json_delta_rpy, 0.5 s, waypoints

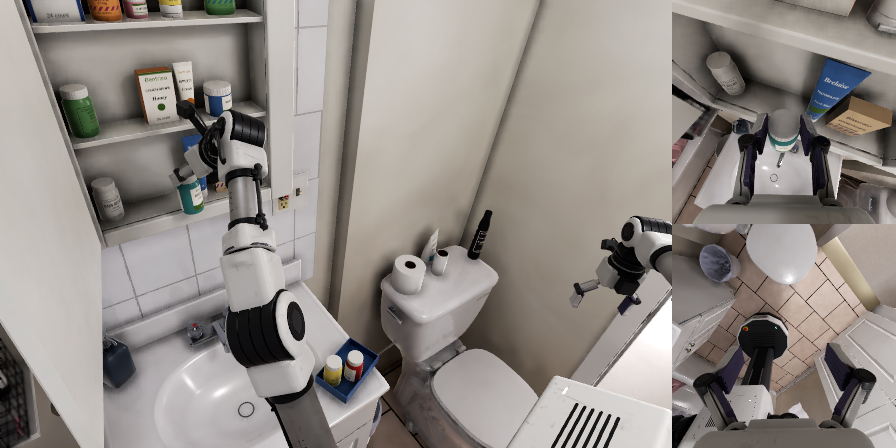R 564 -248 1193, 0 0 -100, 0 -100 0, 96. L 483 682 1434, 34 69 -64, 90 -44 0, 40. Camera -179 289 1867, 80 10 -60, 17 -98 7

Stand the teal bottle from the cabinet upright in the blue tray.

{"right": {"position": {"x": -0.4, "y": 0.4, "z": 0.3}, "rotation": {"roll": 0.0, "pitch": -0.1, "yaw": 0.0}}, "left": {"position": {"x": -3.5, "y": -6.1, "z": 1.0}, "rotation": {"roll": -1.0, "pitch": 0.6, "yaw": 1.8}, "grip": 0.31}}
